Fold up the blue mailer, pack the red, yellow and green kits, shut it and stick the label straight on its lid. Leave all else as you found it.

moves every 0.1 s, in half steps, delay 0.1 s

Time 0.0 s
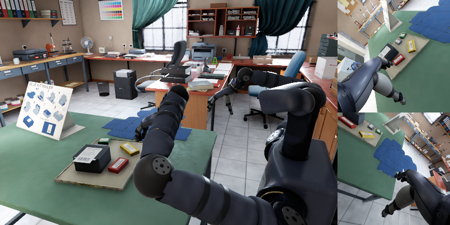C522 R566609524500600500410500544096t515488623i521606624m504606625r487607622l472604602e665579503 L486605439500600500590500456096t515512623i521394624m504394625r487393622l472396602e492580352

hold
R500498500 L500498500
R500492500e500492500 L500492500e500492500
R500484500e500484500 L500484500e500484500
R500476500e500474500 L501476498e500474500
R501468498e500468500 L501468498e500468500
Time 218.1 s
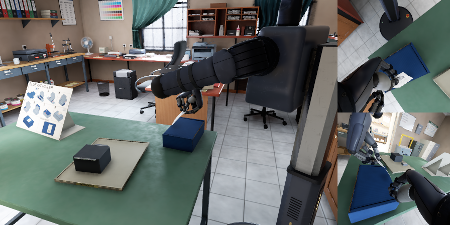C522 R523621557501588452420472448000t515542624i524550625m505550625r490542560l479540555e604550572 L522610527434571523434430525000t515461624i523449625m506451625r490457556l478458551e494558461

hold
L500500500500500500500
hold
hold
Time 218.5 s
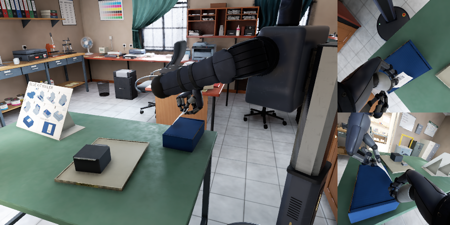C522 R523621557501588452420472448000t515542624i524550625m505550625r490542560l479540555e604550572 L522611527434571526435430527000t515461624i523449625m506451625r490457556l478458551e494558462

L501502498498502499500
L502504496497506501500
L504508495496508500500
L506512496496510500500
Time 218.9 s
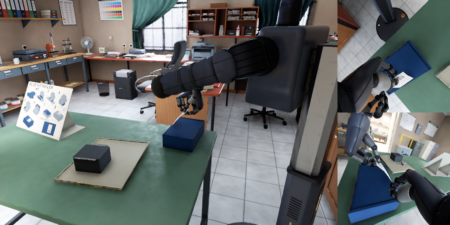C522 R523621557501588452420472448000t515542624i524550625m505550625r490542560l479540555e604550572 L523612527435571527436430531000t515461624i523449625m506451625r490457556l478458551e494558462

L504516495
L504518495499504502500
L506518496
L512516497
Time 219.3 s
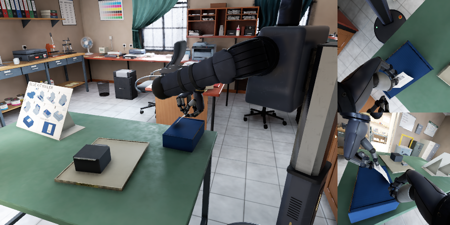C522 R523621557501588452420472448000t515542624i524550625m505550625r490542560l479540555e604550572 L524615526436571528437430534000t515461624i523449625m506451625r490457556l478458551e495560462

R501500498 L516516494
R501500494 L517518492
R498500475 L517520492
R494500455 L516522494
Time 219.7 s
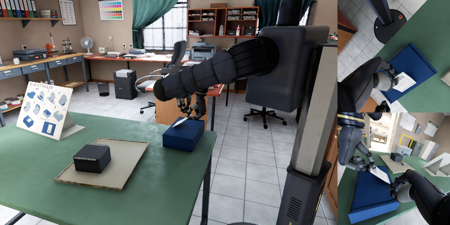C522 R522621555501588452419472448000t515542624i524550625m505550625r490542560l479540555e605550572 L527619525436571528437430534000t515461624i523449625m506451625r490457556l478458551e496562462

R492500446 L513522495
R491498448 L511524494
R496500465 L511524496
R498500486 L511524496
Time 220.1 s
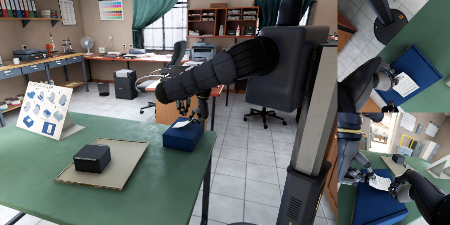C522 R521621545501588452420472447000t515542624i524550625m505550625r490542560l479540555e605549573 L530624524436571528437430534000t515461624i523449625m506451625r490457556l478458551e498565462

L507518499
R500500500 L505514498
hold
hold
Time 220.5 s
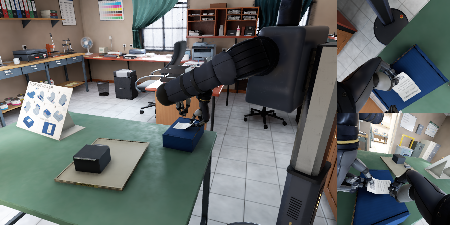C522 R521621545501588452420472448000t515542624i524550625m505550625r490542560l479540555e605549573 L531627524436571528437430534000t515461624i523449625m506451625r490457556l478458551e499567462

Lt500490497i499504499
hold
hold
R498504484
R496510465 L500500500500498500500
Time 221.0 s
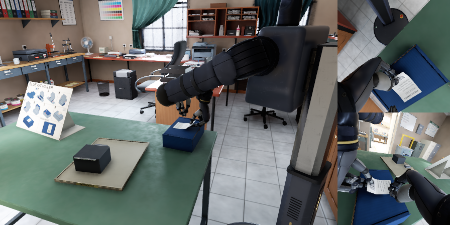C522 R521621545501588452419472448000t515542624i524550625m505550625r490542560l479540555e605549573 L531627524436571528437430534000t515461624i523449625m506450625r490457556l478458551e499567462

R490518445 L500500500500496500500
R486522439 L501500498500496500500
R485524445 L499500497500496500500
R487526461
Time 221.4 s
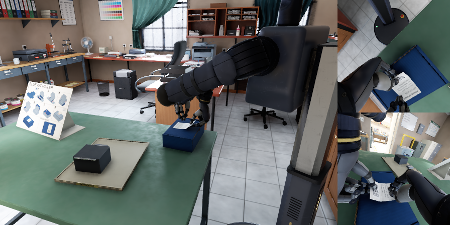C522 R518625534501588452420472447000t515542624i524550625m505550625r490542560l479540555e602551570 L531627523435571527437430533000t515461624i523449625m506450625r490457556l478458551e499567462

R493526477
R497522492
R500516500
R502516501 Lt501493498i500503499m499504498
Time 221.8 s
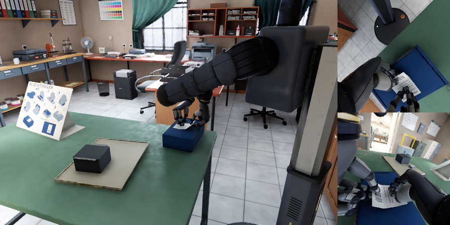C522 R517630529501588452420472448000t515542624i524550625m505549624r490542560l479540555e601555568 L531627523435571526436430532000t515461624i523449625m506450625r490457556l478458551e499567462

Rt500508497i499495498m500496499 L495496502t500497499i500501499m500501499
Rt501514495i498492497m500494498r499500499l500500499 L493492506t500501500i500499500m500499500
R501514503t501515494m500493497r499501497l500501498 L490492507t500502500i500497500m500498500
Rt501515494 L491494505t500503500i500496500m500497500
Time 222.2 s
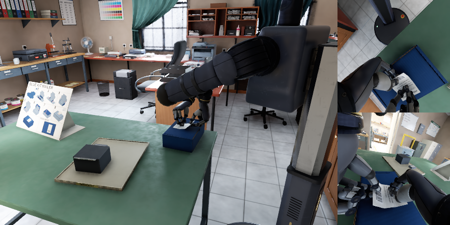C522 R517630529500588452420472448000t515544623i524550625m506549623r490542560l479541554e601555568 L530626524435571526436430532000t515462625i523448625m506449625r490457556l478458551e499566462

Rr500501497l500501498 L494496504t500504500i500496500m500495500
Rt502515494m499494498 L497498503t500510500i500489500m500486500r500501502l501502502
Rl500500499 Lt500507500i500490501m500484500r500502506l501503503
Rl500500499 Li500492501m500485500r500501504l500502505
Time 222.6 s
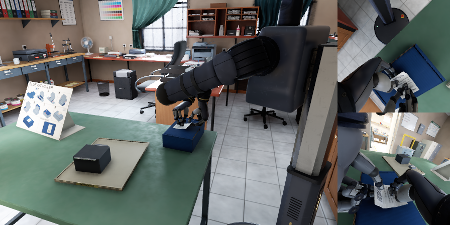C522 R517630529500588452420471448000t515545623i524550625m506549623r490543557l478542552e601555568 L529625524435571526436430532015t515469625i523440625m506440625r490458557l478460552e499566462

Ri497492497 L497500501i500496500
Lm500501500r500500502l501500503
Li501498500m500505500l501500502
Lr500500502
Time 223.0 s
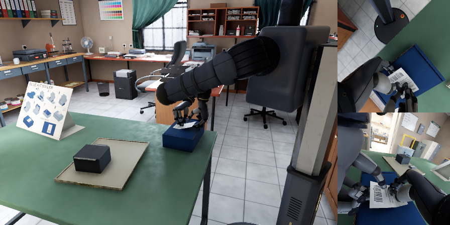C522 R517630529500588452420471448000t515545623i524550626m505549623r490543556l478542551e601555568 L529625524435571526436430532024t515472624i523434625m506431625r490459562l479461557e499566462

L503500499i501499500r500500502l500500502
L508500497r500500502
L517500492r500500502
L525498489i500501500
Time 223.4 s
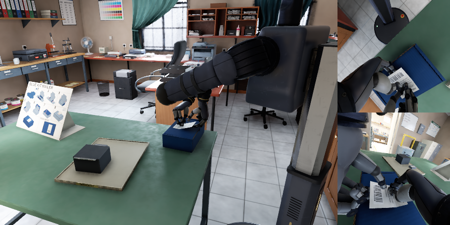C522 R517630529501587452420471448000t515545623i524550626m505548623r490543556l478542551e601555568 L530625524435571526436430532023t515472624i524434625m506434625r490459564l478461559e499566462

L526498490r500501501
L528498491r500501501
L527492488498498499500
L525478483499496497500
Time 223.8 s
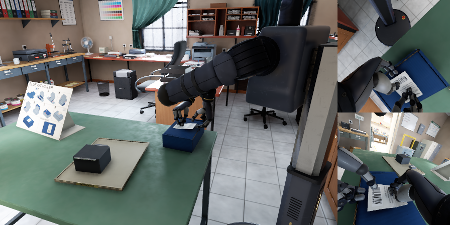C522 R517630529500588452420471448000t515545623i524550626m505549623r490543556l478542551e601555568 L536625521435571526436430532023t515472624i524435625m506434625r490460566l478461559e501567463

R503510503 L515466467501484494500t500508500i500491500m500492500
R504504502t501510496i498493497m500496499r500501498l500501499 L495460443501468487500t500517500i500483500m500483500
R512498499t500501500i499498499m500500501 L479462420501456483500t500517500i500483500m500483500
R526490492t499500500r500500501l501500501 L470464405503446479500e451498403
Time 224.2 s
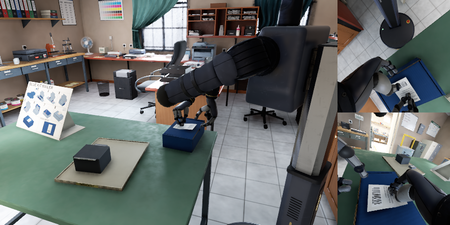C522 R517630529501588452420472448000t515545623i524550625m506549624r490543555l478542550e602554569 L538617511436575516428434521045t515483625i524423626m506423625r490460566l478461559e495568455

R532492488t500501499i500499499r500499503l501498503 L469466398503442479500
R526504490r500498504l501498503 L468464396503442479500
R516514494t500502499r500499503l501499503 L467466397503442479500
R508514497i499498500 L466468401501442478500
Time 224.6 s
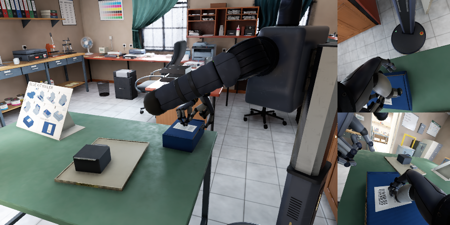C522 R523630527501588452419472448000t515543623i524551625m505550625r490542558l478541553e606553572 L532610489447585493417447486060t515490625i524416625m506416625r490460566l478461559e487566428

R499506502r500500501 L470474416502452481500
R492496503501500498500 L479482440501466487500
R478490510 L488490468499482493500
R459488519 L495496491499492497500
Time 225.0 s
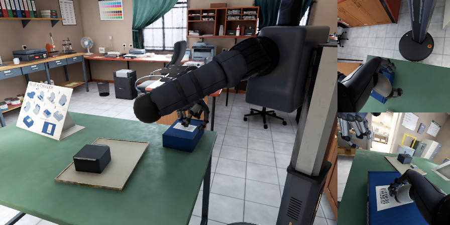C522 R522629527501588452419473448000t515542623i524551626m505550625r490542560l479541554e604553571 L527605472462590480419457459060t515490625i524416625m506416625r490460566l478461559e485560407

R453496521
R462508516
R479516508
R493516501
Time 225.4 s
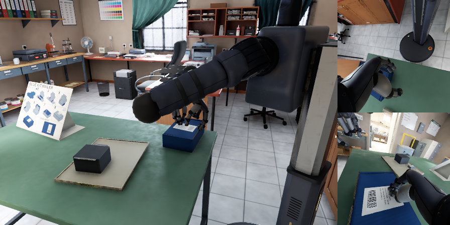C522 R513629531501588452419473448000t515542623i524551626m505549625r490542560l479541554e597555566 L527605472463591479420457458060t515490625i524416625m506416625r490460566l478461559e485560407

R502510501m500501501
R507502499
R520494494
R541492483
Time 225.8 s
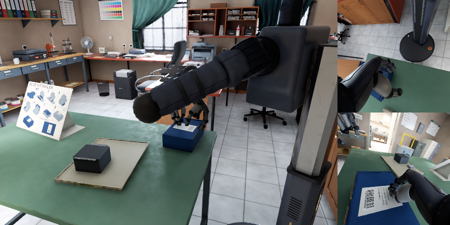C522 R514629531501588452419473448000t515542623i524551626m505550625r490542560l479541554e599554567 L527605472463590479420457458060t515490625i524416625m506416625r490460566l478461559e485560407

R558490478
R567492473i499498499
R562496475
R551504479 L500500500
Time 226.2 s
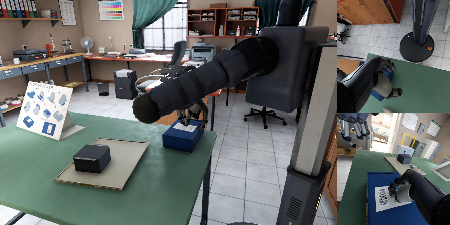C522 R526628526501588452419473448000t515542623i524550626m505550625r490542560l479541554e609551574 L527605472463590479420457458060t515490625i524416625m506416625r490460566l478461559e485560407

R534512487
R517520492
R506514496
R503496499
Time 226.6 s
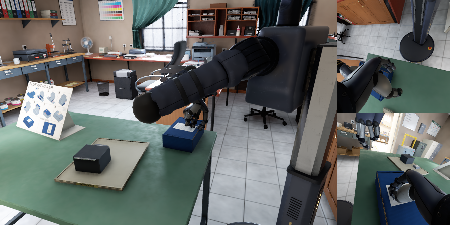C522 R532630524501588452419472448000t515542623i524551625m505549624r490542560l479541554e613552575 L527605472463590479420457458060t515490625i524416625m506416625r490460566l478461559e485560407

R504478502
R503456508500502500500
R517448525504510500500t500499500i500501500m500502500r500499501l500500501
R539452550512520499500t500486501i501510501m501513501r500499503l501499502
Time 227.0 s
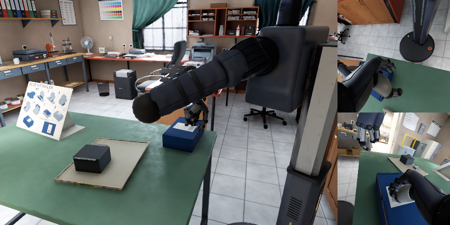C522 R532624525500588453419473449000t515542623i524551625m505550625r490542560l479541554e616545578 L527605472463590479420457458060t515490625i524416625m506416625r490460566l478461559e485560407

R557458574516530498500t500471501i501525501m501525502r500499505l500499504
R567462590518536499500t500469500i500531500m500526500r500499505l500499504
R571466596521538498500i499522499m500518499r500500502
R571466596521538498500t500491500i499512499m500512499r500500501
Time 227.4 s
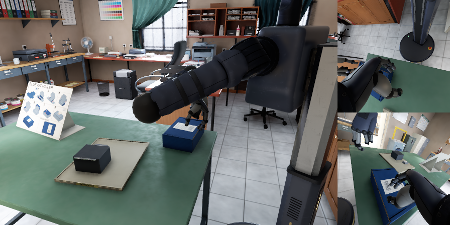C522 R544616542491593465408479466047t515514624i524578626m506576626r490540565l479539559e635529583 L527605472463590479420457458060t515490625i524416625m506416625r490460566l478461559e485560407

R561470583519534497500
R548478563514526498500
R530486540510516498500
R511496518
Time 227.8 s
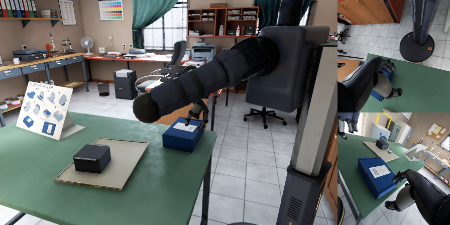C522 R556610558486597479403482485060t515509625i524585626m506584625r490540566l479539559e648518582 L527605472463590479420457458060t515490625i524416625m506416625r490460566l478461559e485560407

R500500504
R497500501500500500500
hold
R501500498
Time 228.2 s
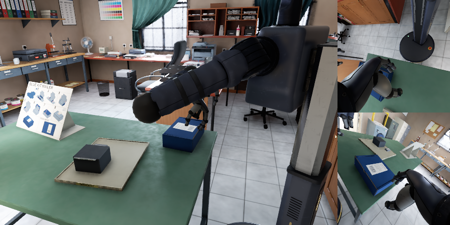C522 R557610560486597480402483487060t515509625i524585626m506584625r490540566l479539559e648517582 L527605472463590479420457458060t515490625i524416625m506416625r490460566l478461559e485560407

hold
hold
hold
hold
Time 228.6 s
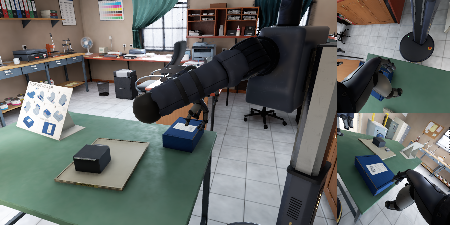C522 R557610560486597480402483487060t515509625i524585626m506584625r490540566l479539559e648518582 L527605472463590479420457458060t515490625i524416625m506416625r490460566l478461559e485560407

hold
hold
hold
hold
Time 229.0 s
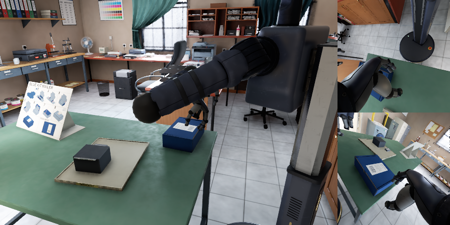C522 R557610559486597480402483487060t515509625i524585626m506584625r490540566l479539559e648518582 L527605472463590479420457458060t515490625i524416625m506416625r490460566l478461559e485560407

hold
hold
hold
hold
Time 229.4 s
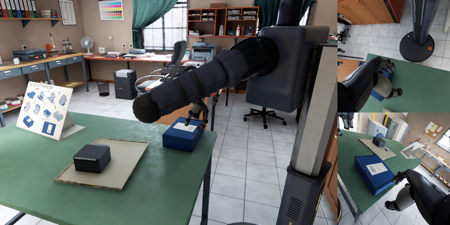C522 R557610559486597480402483487060t515509625i524585626m506584625r490540566l479539559e648518582 L527605472463590479420457458060t515490625i524416625m506416625r490460566l478461559e485560407

done
